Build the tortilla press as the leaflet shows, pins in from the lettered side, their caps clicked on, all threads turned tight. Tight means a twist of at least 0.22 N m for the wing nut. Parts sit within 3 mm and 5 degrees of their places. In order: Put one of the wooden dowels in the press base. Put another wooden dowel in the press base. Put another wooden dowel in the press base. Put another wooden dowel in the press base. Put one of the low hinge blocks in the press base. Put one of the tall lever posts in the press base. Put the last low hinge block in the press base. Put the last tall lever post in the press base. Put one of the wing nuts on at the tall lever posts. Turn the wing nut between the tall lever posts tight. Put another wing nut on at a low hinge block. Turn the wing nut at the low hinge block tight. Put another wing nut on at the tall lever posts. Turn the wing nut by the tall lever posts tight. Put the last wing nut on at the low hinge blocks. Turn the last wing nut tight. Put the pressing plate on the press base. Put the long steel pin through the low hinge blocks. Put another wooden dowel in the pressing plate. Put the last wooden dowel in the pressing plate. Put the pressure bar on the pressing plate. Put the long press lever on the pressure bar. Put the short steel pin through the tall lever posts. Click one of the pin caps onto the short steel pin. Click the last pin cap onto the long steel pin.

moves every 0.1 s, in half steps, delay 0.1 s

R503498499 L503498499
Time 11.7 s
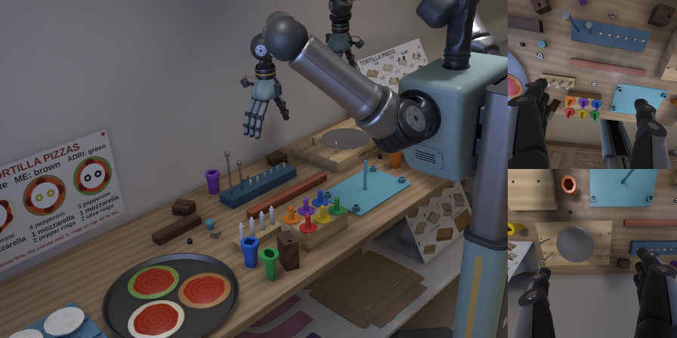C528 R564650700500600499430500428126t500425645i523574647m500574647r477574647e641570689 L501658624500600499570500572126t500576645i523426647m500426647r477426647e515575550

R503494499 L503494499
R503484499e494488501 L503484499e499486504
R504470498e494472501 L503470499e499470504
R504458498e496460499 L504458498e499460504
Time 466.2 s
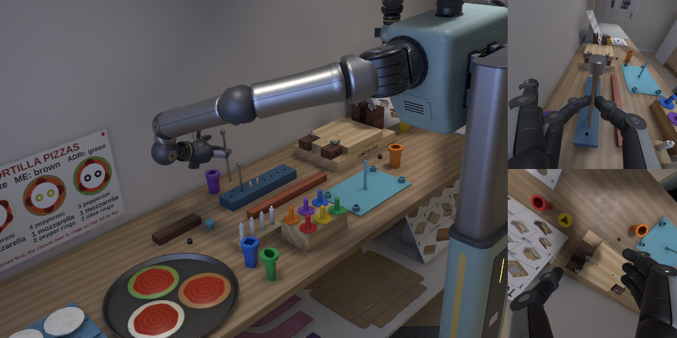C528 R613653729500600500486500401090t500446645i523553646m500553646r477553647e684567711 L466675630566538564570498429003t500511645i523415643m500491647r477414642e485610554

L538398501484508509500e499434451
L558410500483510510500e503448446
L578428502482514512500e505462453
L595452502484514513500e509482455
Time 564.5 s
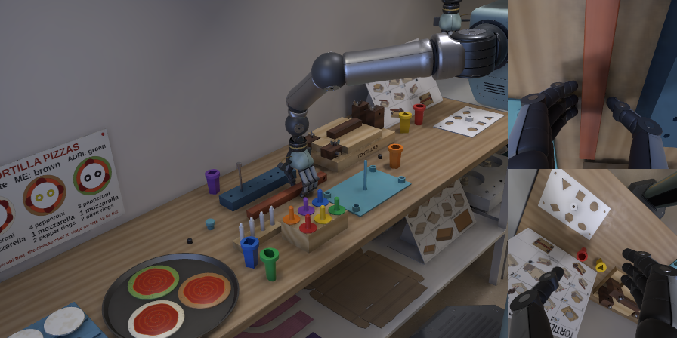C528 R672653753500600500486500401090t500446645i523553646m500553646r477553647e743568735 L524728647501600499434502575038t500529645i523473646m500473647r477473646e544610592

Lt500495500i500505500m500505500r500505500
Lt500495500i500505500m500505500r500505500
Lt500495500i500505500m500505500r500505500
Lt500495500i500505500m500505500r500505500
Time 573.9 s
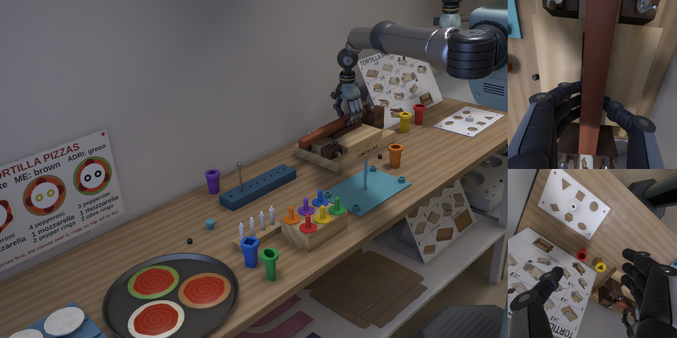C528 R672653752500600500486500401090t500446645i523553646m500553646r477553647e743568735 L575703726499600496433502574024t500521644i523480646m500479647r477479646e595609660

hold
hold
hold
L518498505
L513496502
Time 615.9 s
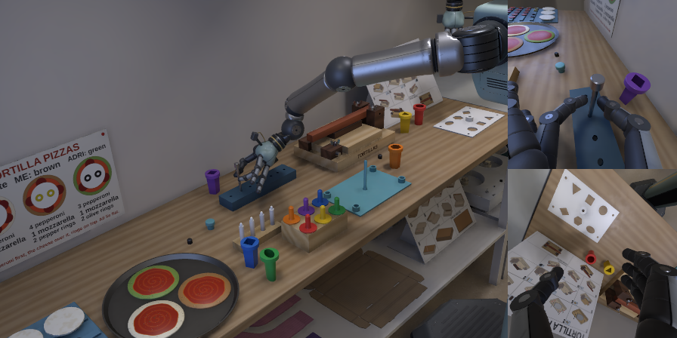C528 R678653762500600500486500401090t500446645i523553646m500553646r477553647e748568744 L475710641422550463457500590010t500515645i523398629m500487647r477402633e556621619

Lt500495500m500505500
Lt500497500m500502500
Lt500497498i500500501m500506497r500496497
Lt500494497i500502502m500511495r500499499
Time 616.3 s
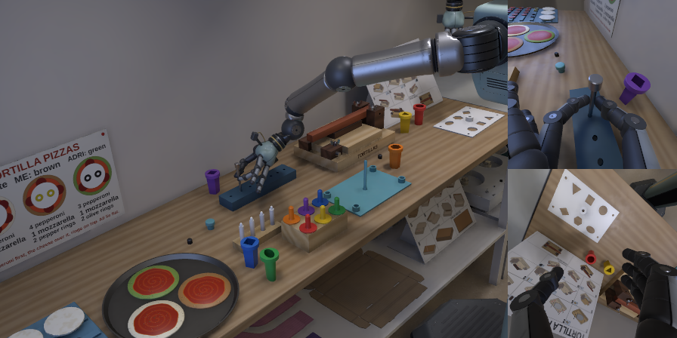C528 R678653762500600500486500401090t500446645i523553646m500553646r477553647e748568744 L475710641422550463457500590005t500512645i523397629m500489647r477401633e556621619

Lt500491495i500506505m500515492r500503502
L502494497i500506505m500514494r500506505
L502488497t500491496i500506505m500514494r500506505
L501484498i500506505r500507505
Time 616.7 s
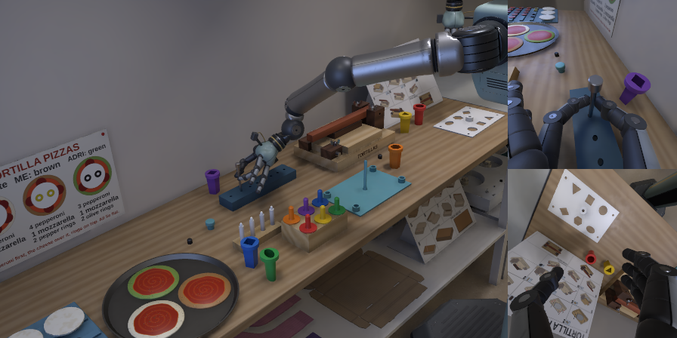C528 R678653762500600500486500401090t500446645i523553646m500553646r477553647e748568744 L475709641422550463457500590003t500511644i523403633m500491646r477404635e556621618

L501484498i500507505
L501486498i500507504r500504503
L501490498i500507504r500505503
L503494499i500507504
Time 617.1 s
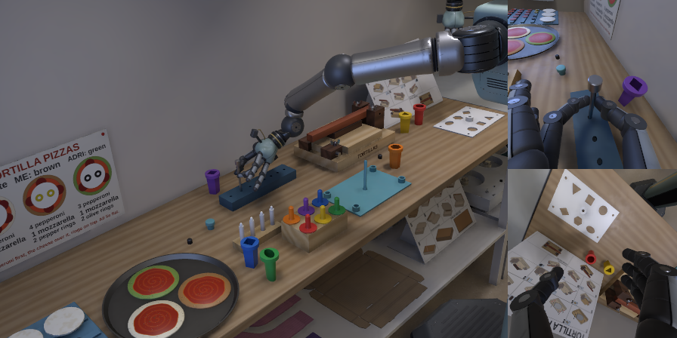C528 R678653762500600500486500401090t500446645i523553646m500553646r477553647e748568744 L475707641422550463457500590003t500511644i523411639m500491646r477410639e555619617

L504494498i500507504r500502501
Li500507504r500502501
Li500506503r500503501
L501498498
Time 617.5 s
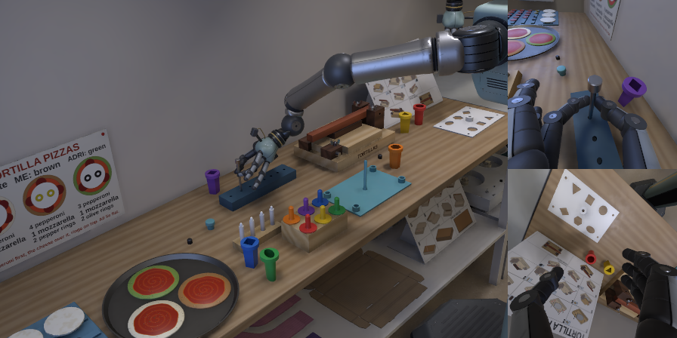C528 R678653762500600500486500401090t500446645i523553646m500553646r477553647e748568744 L475706641422550463457500590003t500511644i523419644m500491646r477415642e555619617

Li500503501r500503502
Lr500504502
L501490498
L502478497r500501500
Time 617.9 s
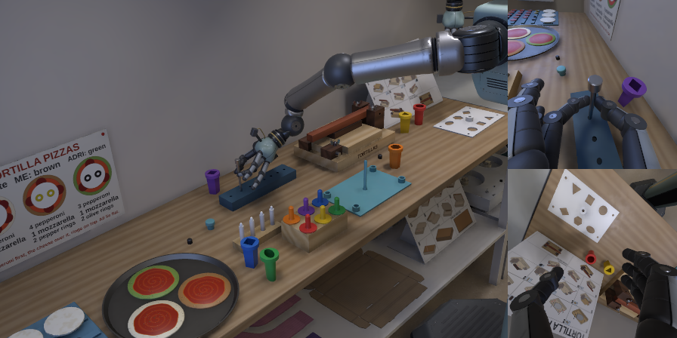C528 R678653762500600500486500401090t500446645i523553646m500553646r477553647e748568744 L475706641422550463457500590003t500511644i523423645m500491646r477420645e555618617

L502468497r500501500
L503466499r500502500
L504456498
L506440499
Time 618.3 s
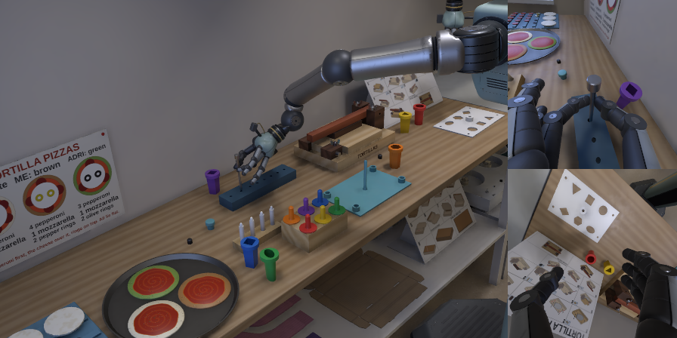C528 R678653762500600500486500401090t500446645i523553646m500553646r477553647e748568744 L475700641422550463457500590003t500511644i523423645m500491646r477422645e553613615

L520430506512498501500
L543424515533496505500
L568434524546494507500e485454447
L586456534553492504500e492454468
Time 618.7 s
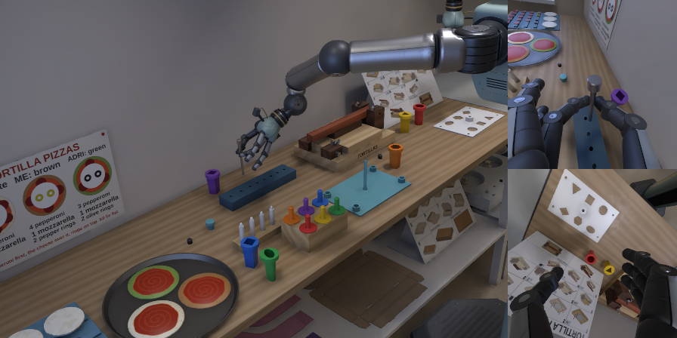C528 R677653762500600500486500401090t500446645i523553646m500553646r477553647e748568744 L481685643421554470456485588003t500511644i523423645m500491646r477423645e550603604

L596476541554490503500e500454493
L599488543553488500500e503454509
L599496543553488497500e507452522
L600500541552486494500e510454528
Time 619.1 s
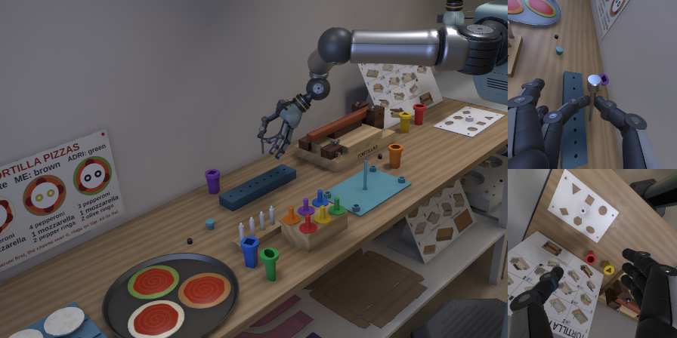C528 R678653762500600500486500401090t500446645i523553646m500553646r477553647e748568744 L501680653422561487450452572003t500511644i523423645m500491646r477423645e550592604

L598502540549486492500e509468526
L598504540548486489500e510476528
L598506540547484488500e510480531
L597506542545484487500e515476542
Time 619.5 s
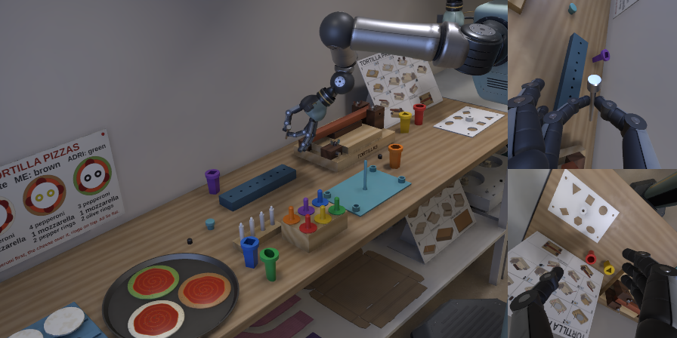C528 R678653762500600500486500401090t500446645i523553646m500553646r477553647e748568744 L523681662426567503441433545003t500511644i523423645m500491646r477423645e552586610

L597508542543484483500e517480546
L596506541541482482500e519480547
L596506541540482481500e519488547
L596508541538482480500e519498547
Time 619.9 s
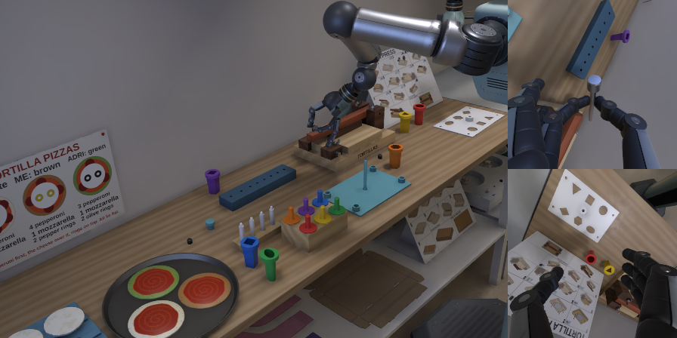C528 R678653762500600500486500401090t500446645i523553646m500553646r477553647e748568744 L544683672433572517429431514003t500511644i523423645m500491646r477423645e557582620

L596510541536480479500e527492557
L596510541533480476500e532496560
L596510541530480477500e527500552
L596512541530480474500e538492557
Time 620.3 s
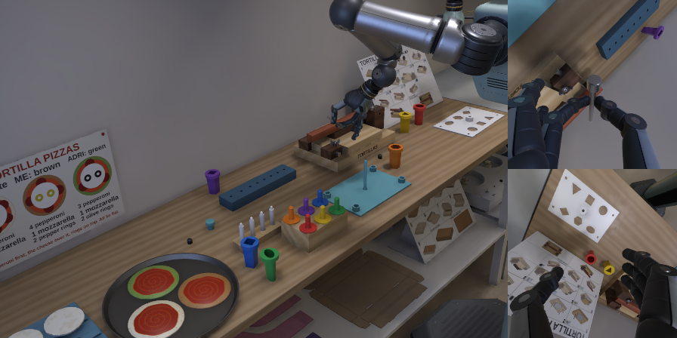C528 R678653762500600500486500401090t500446645i523553646m500553646r477553647e748568744 L564685681442577527419443487003t500511644i523423645m500491646r477423645e563581633

L595510542528478476500e540494559
L593510541526478476500e535514552
L596512541523476472500e542508552
L593512541521476473500e551496554
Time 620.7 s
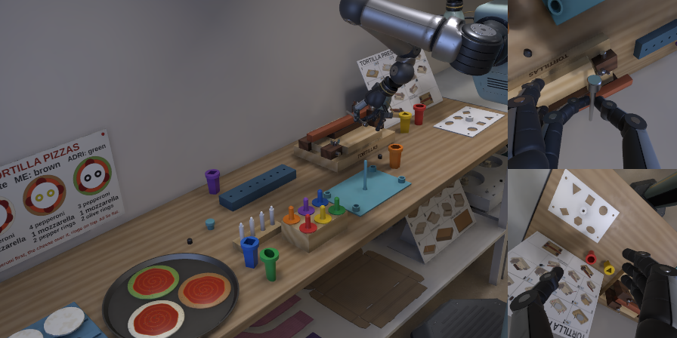C528 R678653762500600500486500401090t500446645i523553646m500553646r477553647e748568744 L588689692453581534414467460003t500511644i523423645m500491646r477423645e573581646

L593512544520476475500e547510551
L593514544518476473500e540526544
L592514543517476475500
L591516544514476476500e544530542
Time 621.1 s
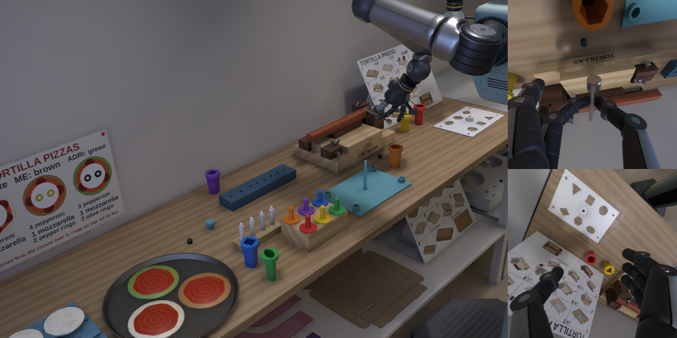C528 R678653762500600500486500401090t500446645i523553646m500553646r477553647e748568744 L606692701461584537418487444003t500511644i523423645m500491646r477423645e583585656

L590518546511480481500e558524546
L586522548505488489500e567528548
L565524544503496495500t500492497m500515493e559528538
L531524533e531528521
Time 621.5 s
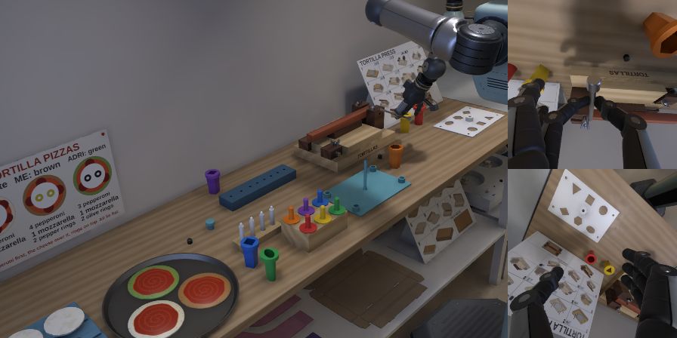C528 R678653762500600500486500401090t500446645i523553646m500553646r477553647e748568744 L626697713466586538426499433003t500511644i523423645m500491646r477423645e597591666

L504518519e509522508
L496512507e503508502
L494504498e500502500
L498498499e500502500
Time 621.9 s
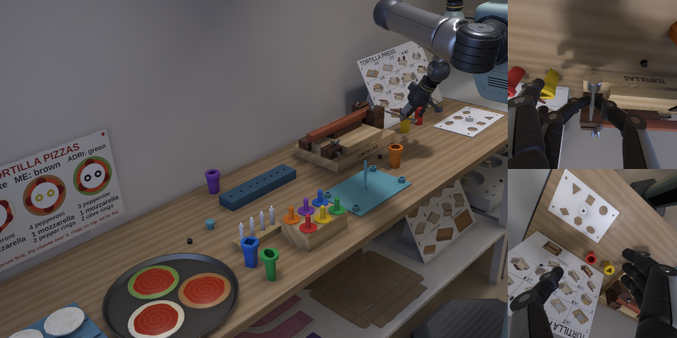C528 R678653762500600500486500401090t500446645i523553646m500553646r477553647e748568744 L627701716466586538425500433003t500511644i523423645m500491646r477423645e598593667

Le497506501
hold
hold
L499500494
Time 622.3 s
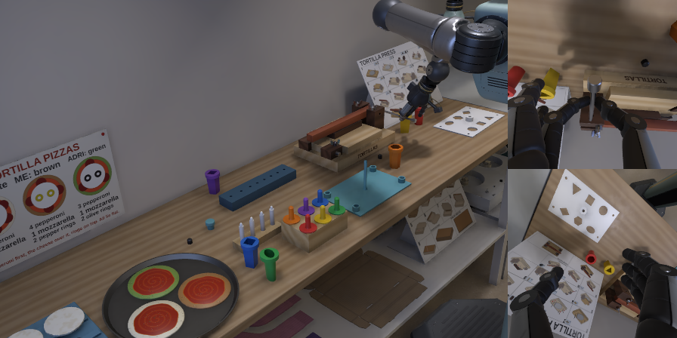C528 R678653762500600500486500401090t500446645i523553646m500553646r477553647e748567744 L627700717466586538425500433003t500511644i523423645m500491646r477423645e598593667

hold
L497500498
L493502503497502498500
L491504503495502497500
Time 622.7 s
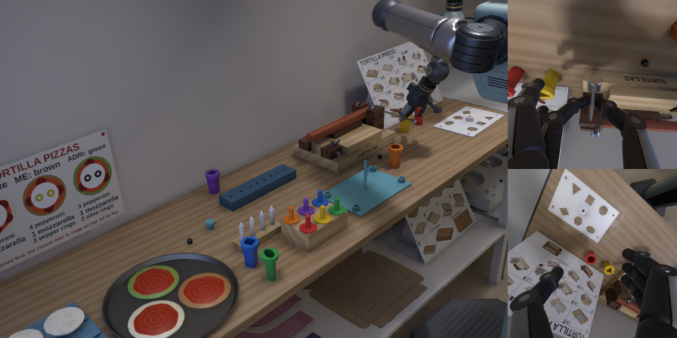C528 R678653762500600500486500401090t500446645i523553646m500553646r477553647e748567744 L626701717466586538425500434003t500511644i523423645m500491646r477423645e597594667

L488506504497502498500
L489506502497502498500
L492504502497502498500
L496500499
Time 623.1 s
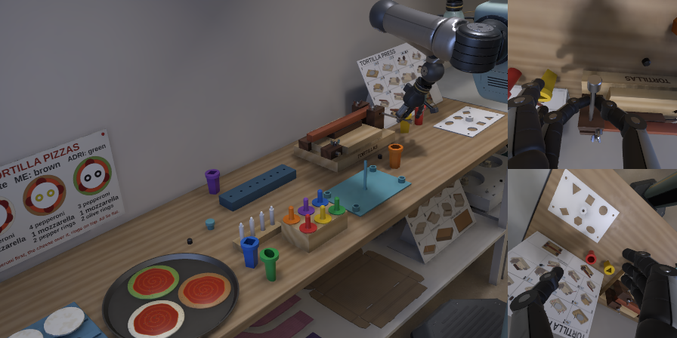C528 R678653762500600500486500401090t500446645i523553646m500553646r477553647e748567744 L624703718469588535424499435003t500511644i523423645m500491646r477423645e594594665

L498500496
hold
L499498497
hold
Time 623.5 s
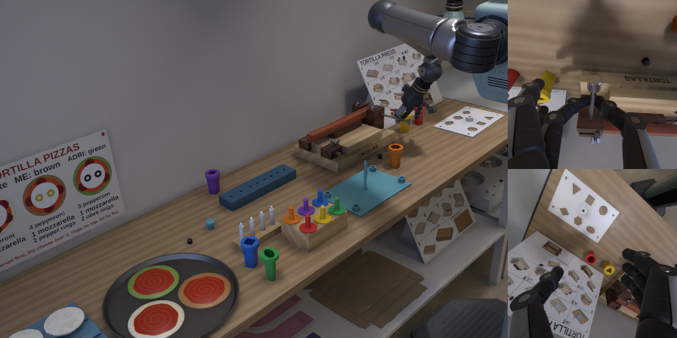C528 R678653762500600500486500401090t500446645i523553646m500553646r477553647e748567744 L624703718469588535424499435003t500511644i523423645m500491646r477423645e594594665

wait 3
L498498499
L497498501501500498500
L496500502
hold
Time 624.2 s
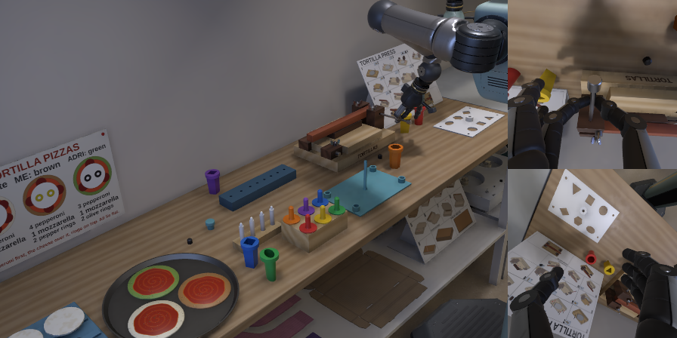C528 R678653762500600500486500401090t500446645i523553646m500553646r477553647e748567744 L623703719470588536424500435003t500511644i523423645m500491646r477423645e593594665

L496500499
L497498501
L496498502
L496498502
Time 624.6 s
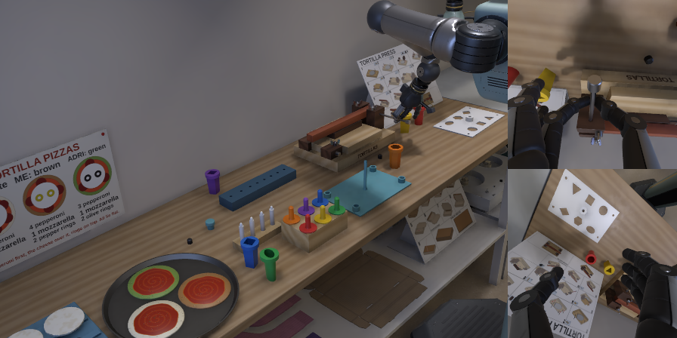C528 R678653762500600500486500401090t500446645i523553646m500553646r477553647e748567744 L622703720470588535424500435003t500511644i523423645m500491646r477423645e593595665

L494498501
L494498501
L494498501
L496498502
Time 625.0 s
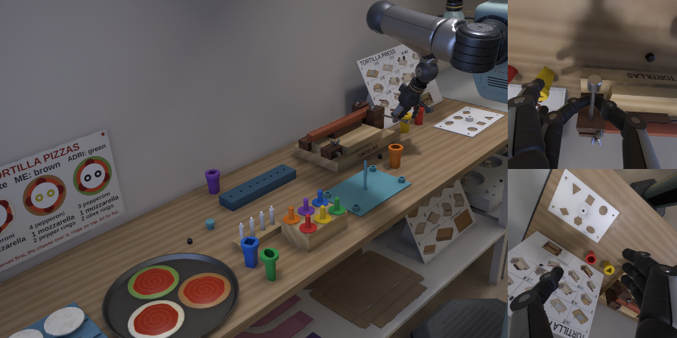C528 R678653762500600500486500401090t500446645i523553646m500553646r477553647e748567744 L621703721470588535424500435003t500511644i523423645m500491646r477423645e593595665

hold
hold
hold
L491496506
